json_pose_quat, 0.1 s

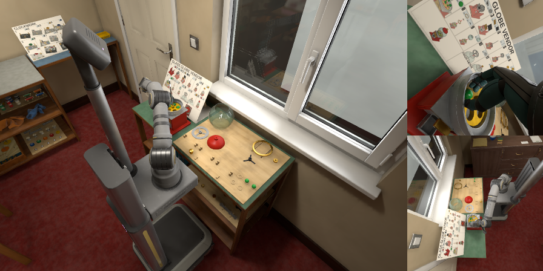R 391 429 964, 1 -25 -97, 100 1 1, 27, tips 12 18 105, 20 57 105, 5 57 106. Base. Camera -232 -569 1920, 46 49 -74, 73 -68 0
{"arm": {"position": [0.391, 0.429, 0.964], "rotation": [0.091, 0.698, 0.705, -0.086], "gripper": 0.027, "thumb": [0.012, 0.018, 0.105], "index": [0.020, 0.057, 0.105], "middle": [0.005, 0.057, 0.106]}, "base": [0.000, 0.000, 0.000]}

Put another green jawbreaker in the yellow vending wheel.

{"arm": {"thumb": [0.013, 0.019, 0.105], "index": [0.020, 0.059, 0.105], "middle": [0.005, 0.059, 0.106]}}
